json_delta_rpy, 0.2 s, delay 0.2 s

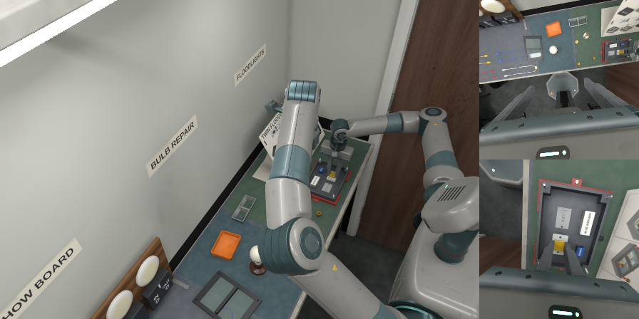R 487 -530 35, 0 0 -100, 100 0 0, 25. L 461 -7 548, 0 0 -100, 0 -100 0, 128. Base. Camera 208 673 1329, 38 -60 -71, -87 -49 -6

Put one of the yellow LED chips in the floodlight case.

{"right": {"position": {"x": 0.0, "y": 0.6, "z": -0.9}, "grip": 0.13}}
